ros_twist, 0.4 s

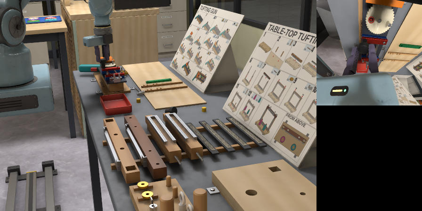R 396 214 861, 1 1 -100, 95 33 1, 25. Base. Camera 177 -1373 1218, 24 91 -33, 96 -27 -4

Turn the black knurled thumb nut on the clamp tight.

twist: {linear: {x: -0.006, y: -0.025, z: 0.000}, angular: {x: 0.01, y: 0.02, z: -2.25}}
gripper: {position: 0.015}
cmd_vel: {linear: {x: 0.000, y: 0.000}, angular: {z: 0.000}}
